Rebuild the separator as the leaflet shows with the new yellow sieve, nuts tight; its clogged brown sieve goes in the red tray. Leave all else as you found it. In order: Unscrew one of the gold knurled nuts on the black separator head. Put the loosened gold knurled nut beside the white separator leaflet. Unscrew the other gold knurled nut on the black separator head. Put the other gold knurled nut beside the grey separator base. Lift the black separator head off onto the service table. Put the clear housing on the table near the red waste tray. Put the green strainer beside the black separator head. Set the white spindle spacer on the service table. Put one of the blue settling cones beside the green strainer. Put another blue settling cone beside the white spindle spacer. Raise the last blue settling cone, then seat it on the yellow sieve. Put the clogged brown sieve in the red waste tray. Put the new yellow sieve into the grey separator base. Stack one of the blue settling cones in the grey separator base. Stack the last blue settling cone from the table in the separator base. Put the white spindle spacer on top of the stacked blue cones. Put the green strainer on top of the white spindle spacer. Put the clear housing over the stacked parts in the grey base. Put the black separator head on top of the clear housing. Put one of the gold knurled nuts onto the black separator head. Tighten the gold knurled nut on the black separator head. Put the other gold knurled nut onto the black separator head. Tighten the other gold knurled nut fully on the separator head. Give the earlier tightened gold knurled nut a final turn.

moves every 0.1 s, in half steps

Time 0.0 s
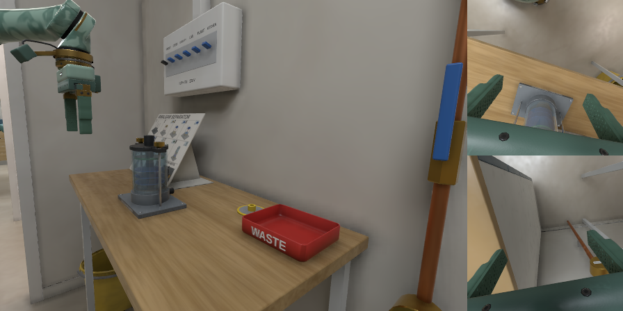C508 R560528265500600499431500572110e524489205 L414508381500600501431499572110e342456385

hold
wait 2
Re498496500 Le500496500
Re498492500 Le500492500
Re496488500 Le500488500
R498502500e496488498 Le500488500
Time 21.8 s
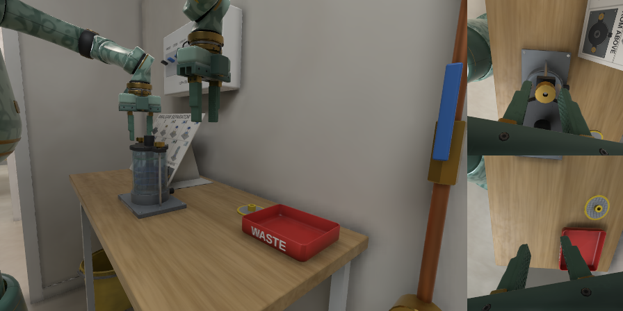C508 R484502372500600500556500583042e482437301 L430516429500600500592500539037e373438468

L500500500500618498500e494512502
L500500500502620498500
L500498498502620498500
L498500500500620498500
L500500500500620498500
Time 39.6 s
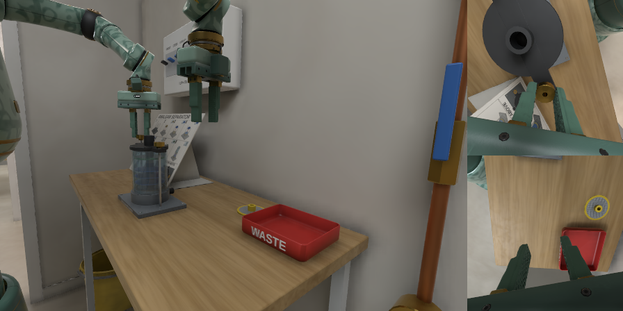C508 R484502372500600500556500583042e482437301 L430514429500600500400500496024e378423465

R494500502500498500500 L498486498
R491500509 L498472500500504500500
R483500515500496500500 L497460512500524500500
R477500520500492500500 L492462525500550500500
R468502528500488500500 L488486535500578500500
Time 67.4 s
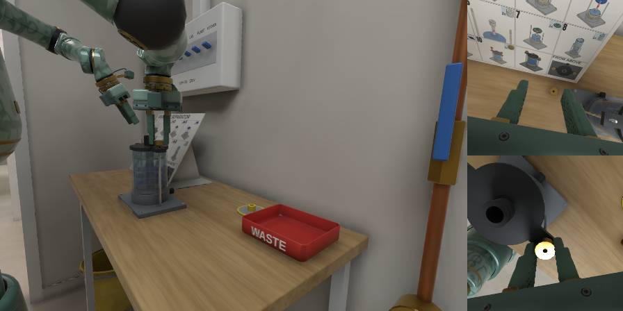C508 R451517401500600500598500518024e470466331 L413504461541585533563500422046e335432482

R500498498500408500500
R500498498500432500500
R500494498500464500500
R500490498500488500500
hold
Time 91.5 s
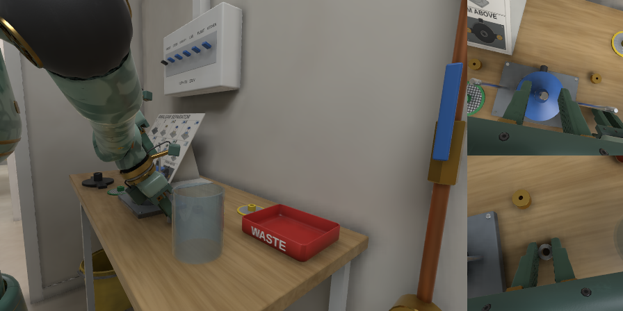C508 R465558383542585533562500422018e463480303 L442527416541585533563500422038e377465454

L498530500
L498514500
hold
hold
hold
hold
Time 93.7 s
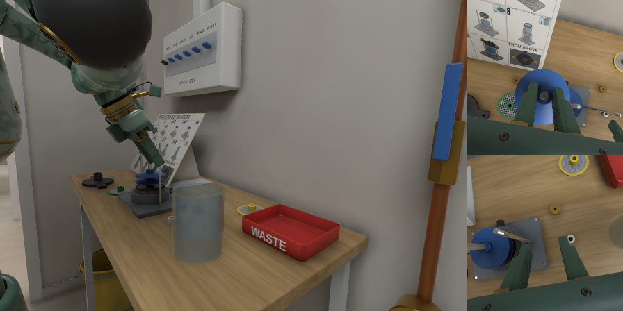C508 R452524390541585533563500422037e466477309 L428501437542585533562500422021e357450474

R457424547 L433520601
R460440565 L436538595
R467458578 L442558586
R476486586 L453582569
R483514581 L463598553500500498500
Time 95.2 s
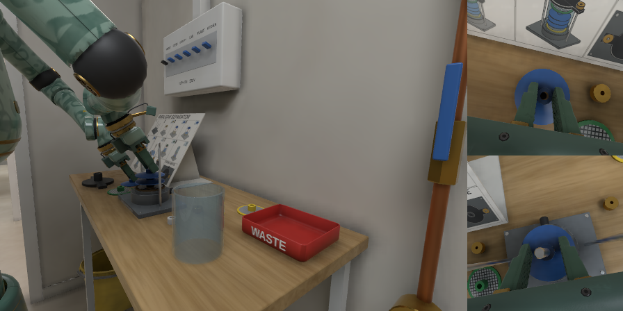C508 R442536416541585533562500422037e455482335 L409556467542585533562500422021e331468471

hold
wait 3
L502500498
hold
hold
hold
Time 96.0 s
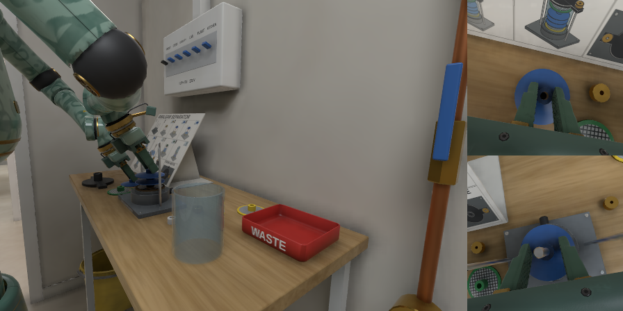C508 R442537416541585533562500422037e455482335 L409556466541585533562500422021e331468471

R500500500500500500462 L500500498500500500517
hold
hold
hold
R498492500 L500494500
R498480500 L500482500
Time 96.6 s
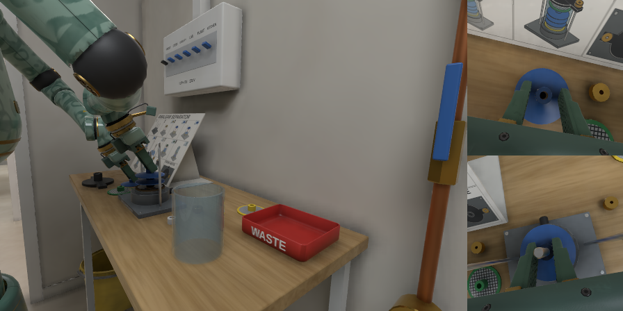C508 R442536416541585533562500422020e455482335 L409556466541585533562500422038e331468471

R500458500 L502462498
R500430498 L506442496
R500406498 L519424485
R500390498 L536416466
R503392480 L547414453
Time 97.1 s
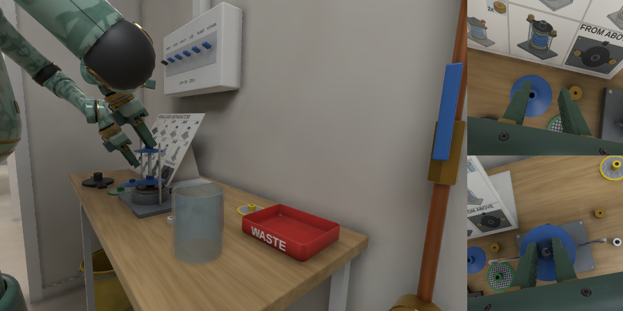C508 R442519416541585533562501422020e458478337 L412542464542585533562500422038e331462474

R511406449 L555416448
R519436419 L556416446
R525470396 L556418444
R526494384 L556424438
R526500380 L555432430e587486484
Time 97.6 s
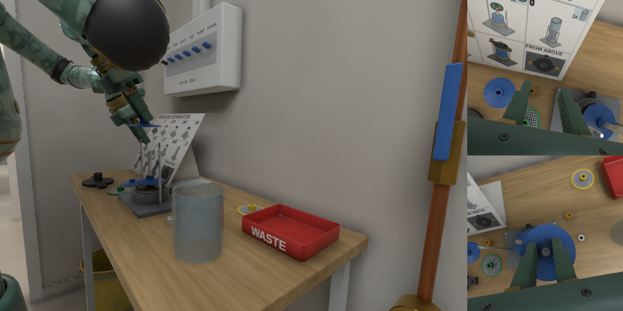C508 R446502397541585534563501422020e467474321 L426520449542585533562500422038e348460473

R525520390 L551448418
R520554410 L546464407
R514584437 L543482401
R507604461500500498500 L539502399
R503616482 L529536418
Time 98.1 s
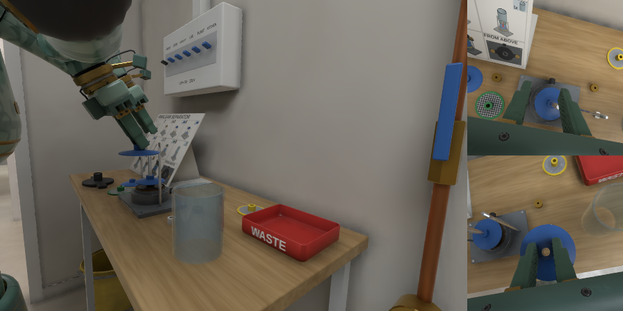C508 R451518373542585532562500421020e466475294 L440510423542585533563500422038e372461461

R499620492 L515574453
R498618496 L505598482500500500500
R498614500 L500602496
R498598500 L498588500
R498574500 L496566500
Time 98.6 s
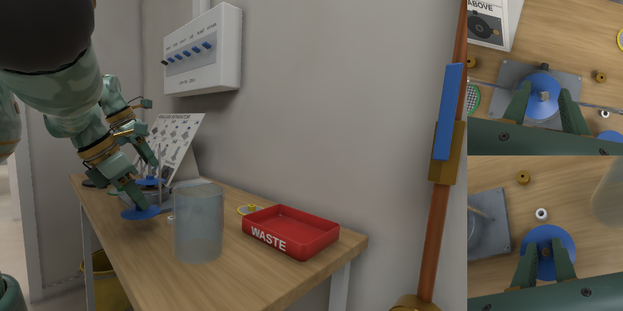C508 R451549372542585533562499422020e460482292 L443533416541585534563501422038e374472452

R498552498 L498544500
R498532500 L498528502
R498516500 L498516502
R500506500 L498508500
hold
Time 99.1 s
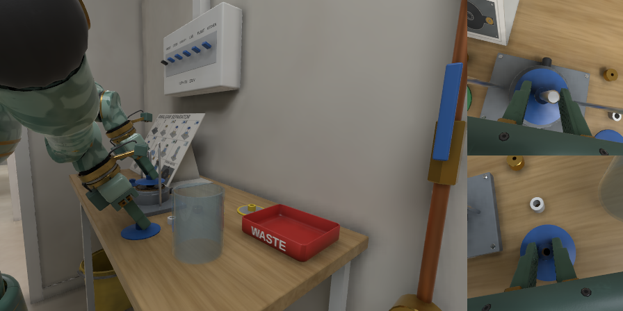C508 R451557372542585533562500422020e458484294 L442540416541585533563500422038e373474450

hold
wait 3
L498498502
hold
hold
hold
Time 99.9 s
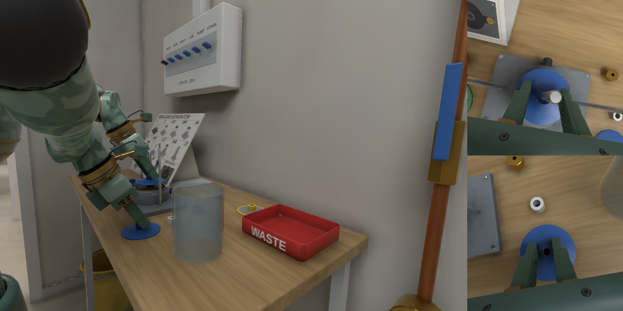C508 R451557372542585533562500422020e458484294 L442540417541585533562500422038e373474450

R500500500500500500517 L500500500500500500462
hold
hold
hold
L500492500
L500480500
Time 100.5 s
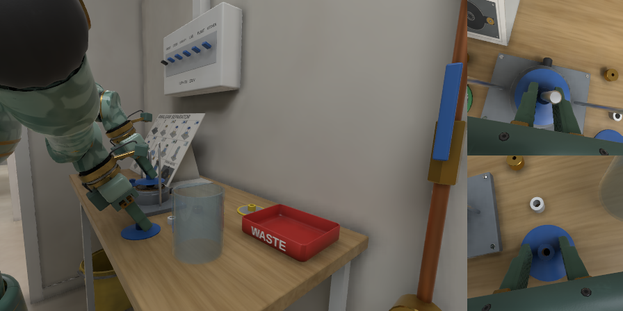C508 R451557372542585533562500422037e458484294 L442540417541585533562500422021e373474451

R498492500 L498458500
R498482498 L498432498
R500462502 L500408500
R499438508 L500392500
R493418522e517486513 L503394516
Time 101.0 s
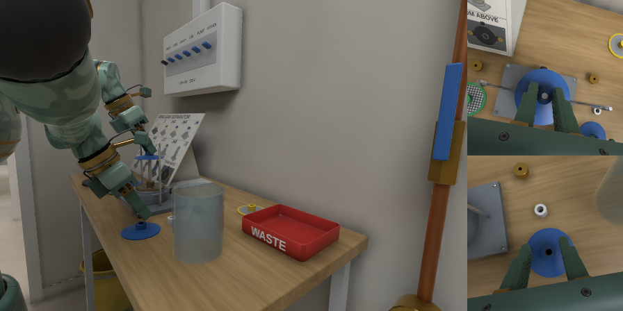C508 R451549373541585533562500422037e460482293 L442520416542585533562500422021e374467455

R491406543 L513410545
R488404559500500500500 L513440577
R484402565 L505474604
R484404567 L479494610
R483410571 L447498600
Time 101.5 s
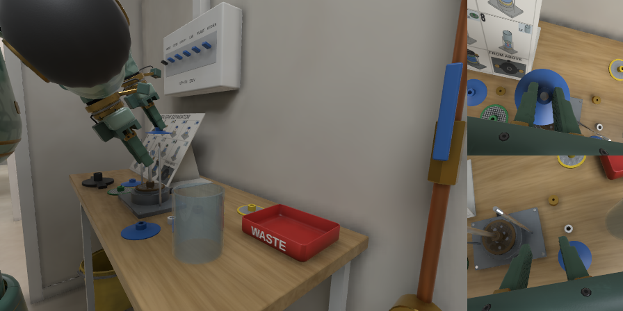C508 R448526385541585533562500422037e462482307 L444507435541585533563500422021e365457467

R481424581 L422498585
R478440594 L407498574
R477472598 L406500562500500500500
R478514592 L413500552
R484556567 L433500541
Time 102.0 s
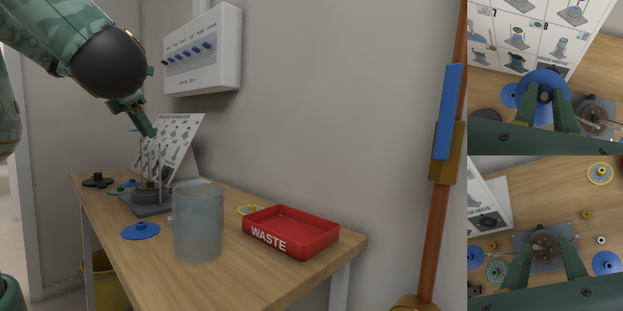C508 R443513412542585532562500422037e456483333 L419507457542585533562500422021e336453478

R494590530 L456500527
R500608506 L477500514
R502610496
R500594496
R498572496
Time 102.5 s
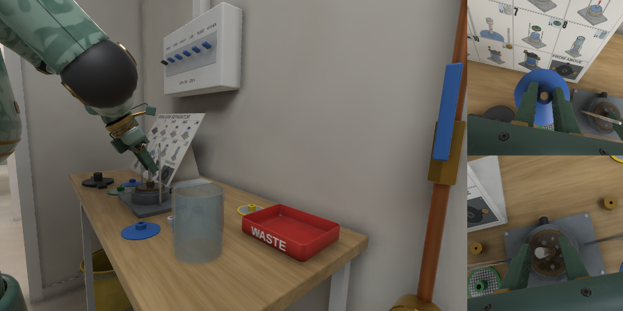C508 R442539416542585532562499421037e452486334 L413507461541585533562500422021e328451479

R500550498
R500532496
R500518498
R500508498
hold
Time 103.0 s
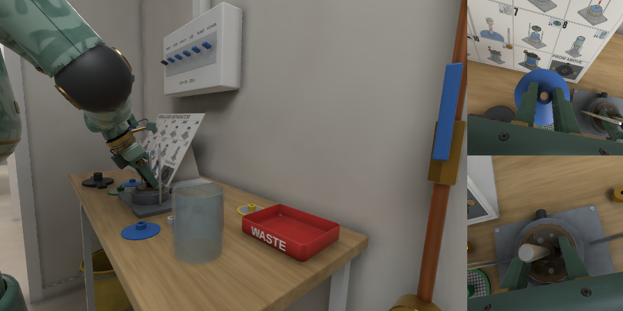C508 R442547416542585533562500422037e450487334 L413507461541585533562500422021e328451479

hold
hold
R500500498500500500462
hold
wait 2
R500496500
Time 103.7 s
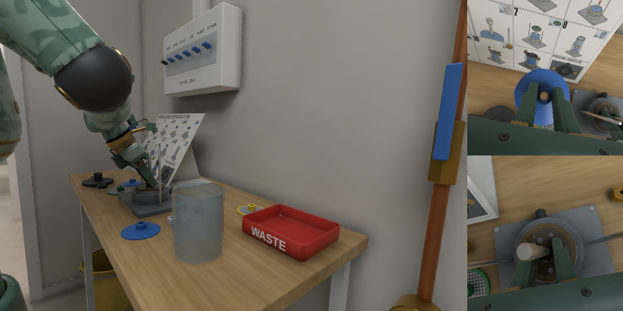C508 R442547416542585533562500422021e450487334 L413507461541585533562500422021e328451479

R500484500
R500466500
R500436498
R500408500
R500388500
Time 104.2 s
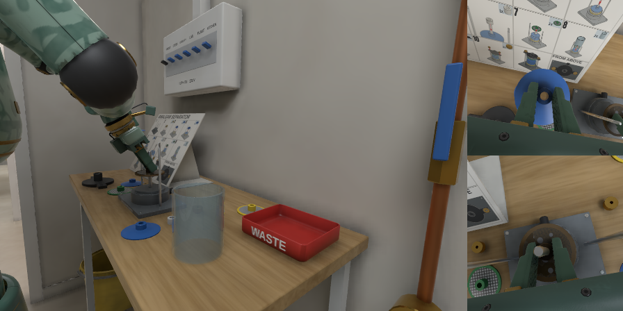C508 R442534416541585533562500422020e453485333 L413507461541585533562500422021e328451479

R500376498
R504370498e514476523
R512374493
R539390479
R572416463
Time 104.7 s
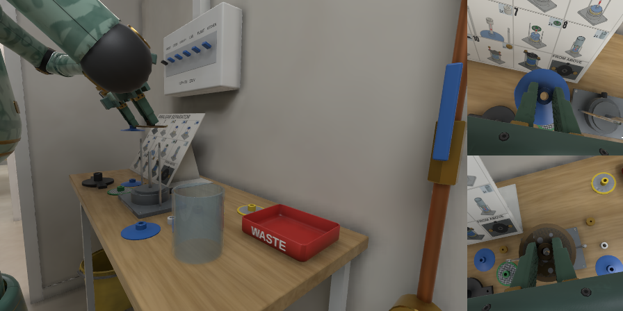C508 R446501413541585533563500422020e458479337 L413507461541585533562500422021e328451479

R599450451500500500500
R612480442e544482415 L500498498
R616494440
R614500440
R614500440
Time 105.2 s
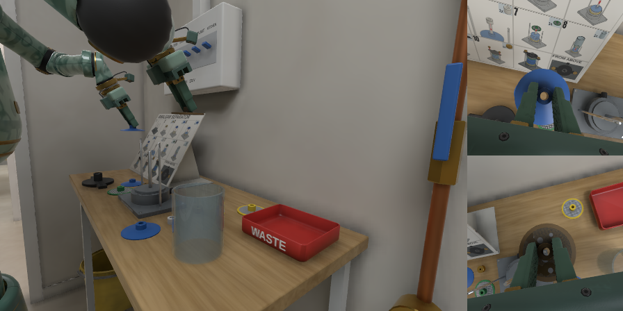C508 R474495399541585533563500422020e469473315 L413507461541585533562500422021e328451479

R616498440
R616498440
R614500440
R614506440e500484442
R612516442
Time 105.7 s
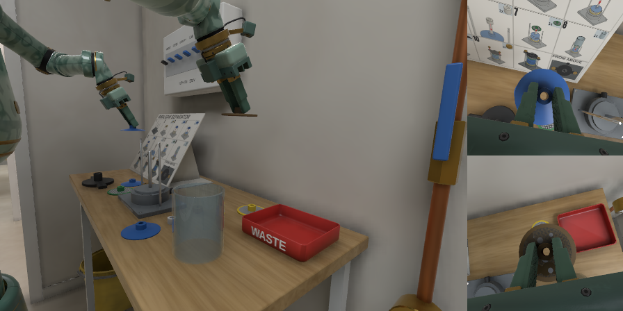C508 R506496383541585533563500422020e472466295 L413507461541585533562500422021e328451479

R605540445
R595562450
R576588461
R552608472
R529622484
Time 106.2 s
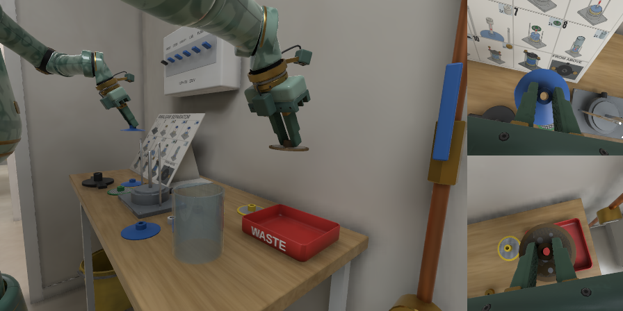C508 R529515371541585533563501422020e470468290 L413507461541585533562500422021e328451479

R512626493
R502620498
R496606500
R494578502
R494548502
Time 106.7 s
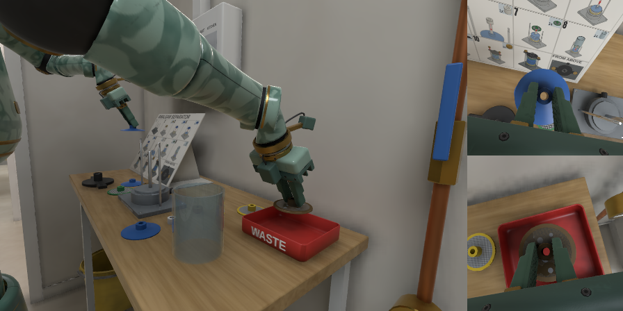C508 R531542369541585533563500422020e465477297 L413507461541585533562500422021e328451479

R494524502
hold
hold
hold
hold
hold
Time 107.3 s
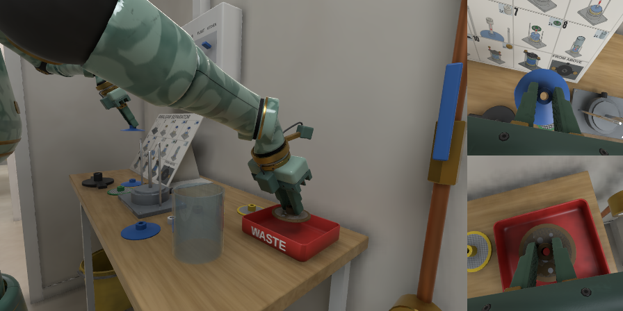C508 R531546370541585533563500422020e464478298 L413507461541585533562500422021e328451479

R498498500
hold
R498498500
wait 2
R500512498
R500526498
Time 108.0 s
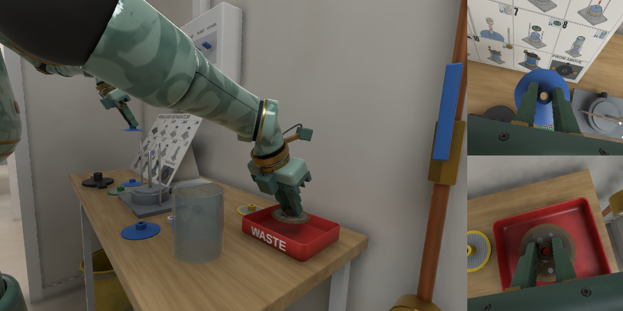C508 R530547370541585533563500422020e464479298 L413507461541585533562500422021e328451479

R498538500
R500544500
R500536500
R500524498
hold
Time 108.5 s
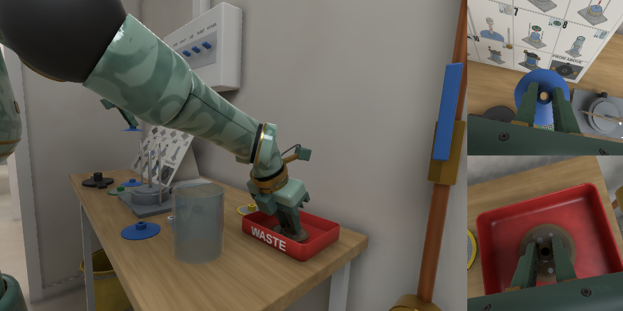C508 R530557370541585533563500422020e462481303 L413507461541585533562500422021e328451479

R498502498500500500517
hold
R500500500
hold
R500496500
R500484500
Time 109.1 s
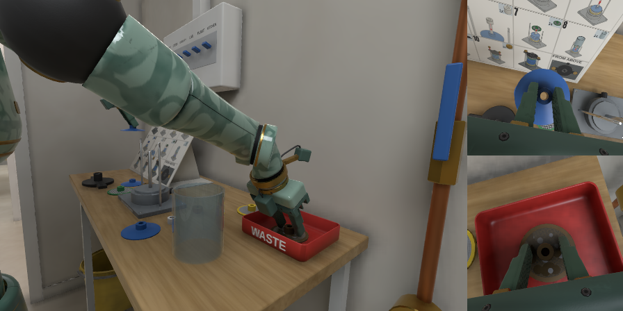C508 R530557370541585533563500422037e462481303 L413507461541585533562500422021e328451479

R500468500
R498440500
R493422511e508486471
R477440546e500500506
R457472583
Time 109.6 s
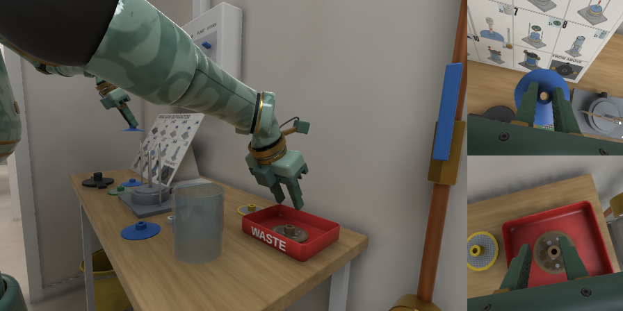C508 R528543374541585533563500422037e464479299 L413507460541585533562500422021e328451479

R447498608
R445512610
R449520600
R456520585
R470524554
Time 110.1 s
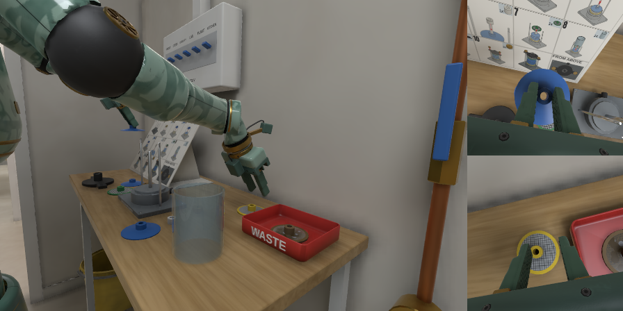C508 R516546398541585533563500422037e460483320 L413507461541585533562500422021e328451479

R488524523
R496516504
hold
hold
hold
hold
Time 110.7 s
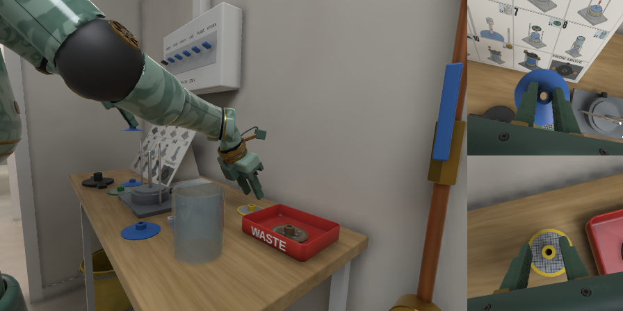C508 R513550404541585533563500422037e458484324 L413507461541585533562500422021e328451479

hold
R500500498
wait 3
R500508498
R500520498
R498528500
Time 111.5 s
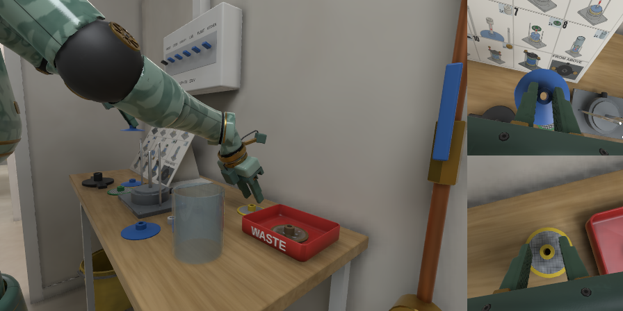C508 R513553403541585533563500422037e458484324 L413507461541585533562500422021e328451479

R498532500500502498500
R500528498
R498518498500500500500
R500508498
R500502500500500500462
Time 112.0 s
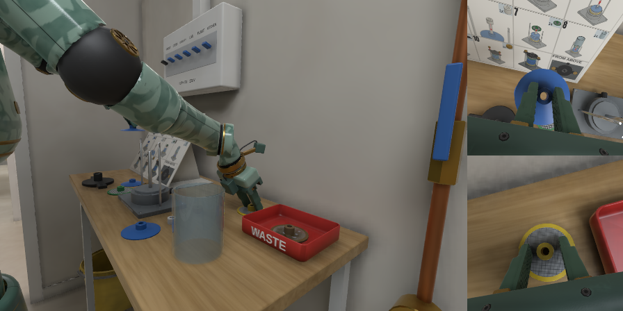C508 R513558403542585533562500422037e456485327 L413507461541585533562500422021e328451479

hold
hold
hold
R500496498
R500484498
R496468500
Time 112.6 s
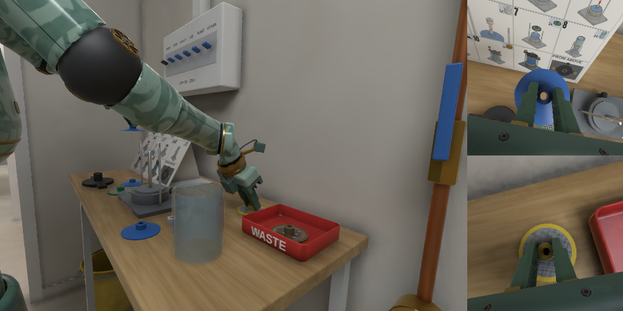C508 R513557403542585533562500422020e457485326 L413507461541585533562500422021e328451479

R484442507
R471420516
R448410528
R428408539
R419410544e481510519
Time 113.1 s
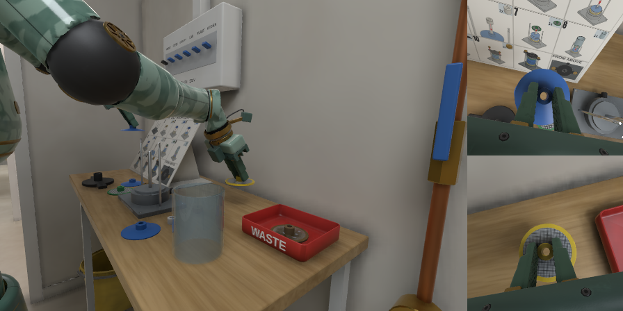C508 R505539408542585533562500422020e457485322 L413507461541585533562500422021e328451479

R417412546
R413412544
R411414542
R402426531
R389440520
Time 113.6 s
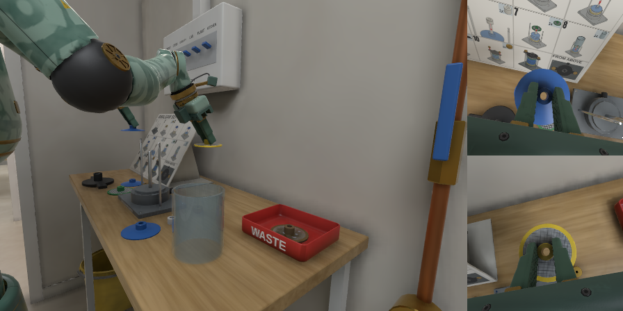C508 R479514419542584533562500422020e450488332 L413507461541585533562500422021e328451479

R378460502
R375480488e423540519
R376498480
R384510480
R419530485
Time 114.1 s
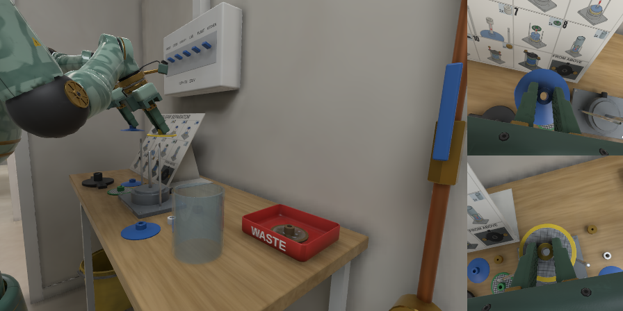C508 R447510417542584533562500422020e432497335 L413507461541585533562500422021e328451479

R457546493
R484544495
R496528498
R498514498
hold
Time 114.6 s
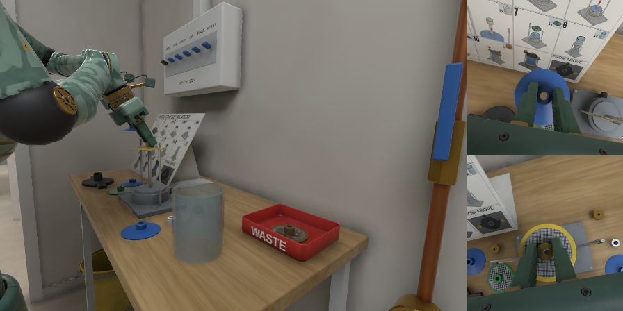C508 R442519416542585533562500422020e431499331 L413507461541585533562500422021e328451479

hold
R500498500
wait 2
R498506502
R498516502
R500522500
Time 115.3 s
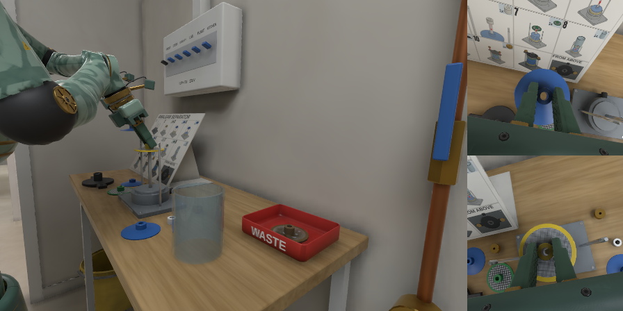C508 R442520416542585533562500422020e431499331 L413507461541585533562500422021e328451479

R502526500
R500540500
R500554500
R500564500500498502500
R500566500
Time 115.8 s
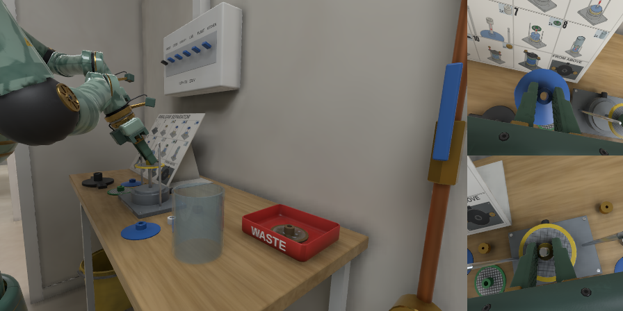C508 R442533416541585533562500422020e434498328 L413507461541585533562500422021e328451479

R500566500
R500560500
R500544500500500500500
R500528500
R500512500
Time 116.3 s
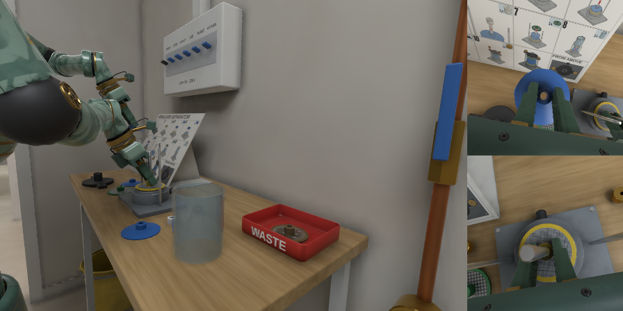C508 R442546416541585533562500422020e435498327 L413507461541585533562500422021e328451479

R500502500500500500517
hold
hold
hold
R498498500
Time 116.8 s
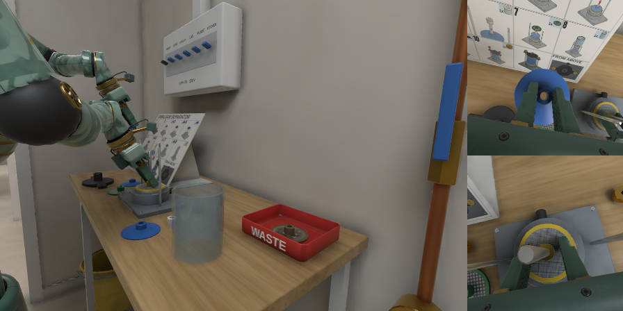C508 R442547416541585533562500422037e435498327 L413507461541585533562500422021e328451479

R498486500
R500468500
R500436500
R500408498 L502500498
R500388498 L509498489
